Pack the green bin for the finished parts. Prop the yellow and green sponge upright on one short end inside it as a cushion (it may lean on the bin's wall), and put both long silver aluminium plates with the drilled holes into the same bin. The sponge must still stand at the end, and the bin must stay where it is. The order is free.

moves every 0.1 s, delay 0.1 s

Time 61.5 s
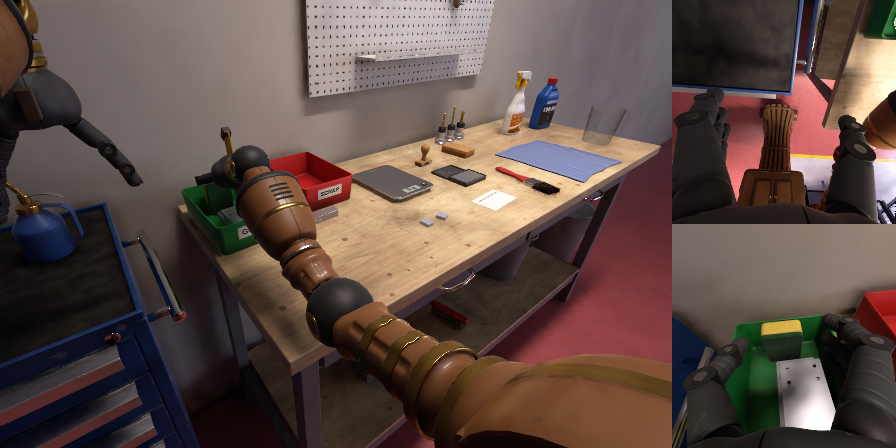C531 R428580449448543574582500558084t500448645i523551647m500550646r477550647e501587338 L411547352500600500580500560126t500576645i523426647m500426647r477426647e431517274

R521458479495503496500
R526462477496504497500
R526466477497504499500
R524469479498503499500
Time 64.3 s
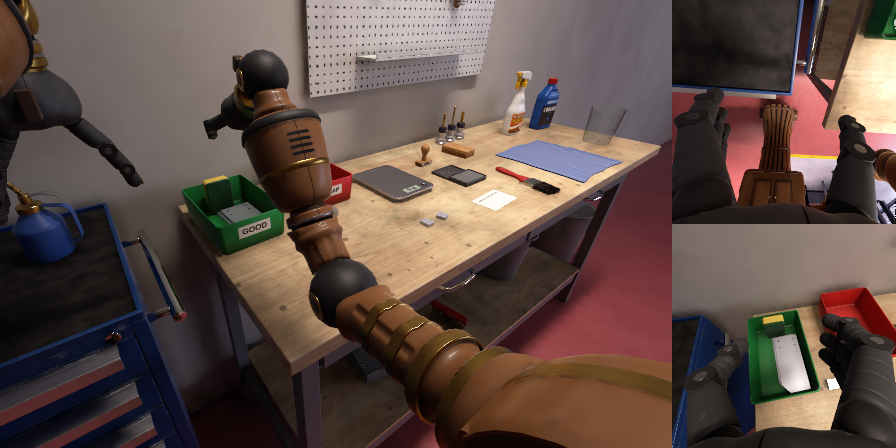C531 R447549430457555572586500551084t500448645i523551647m500550646r477550647e503582341 L411547353500600500580500560126t500576645i523426647m500426647r477426647e431517274

hold
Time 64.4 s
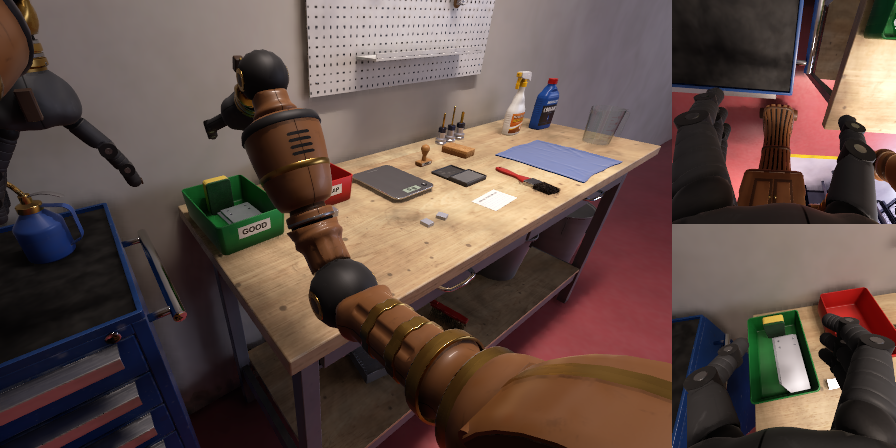C531 R447549430457555572586500551084t500448645i523551647m500550646r477550647e503582341 L411547353500600500580500560126t500576645i523426647m500426647r477426647e431517274

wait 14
R501499499
done
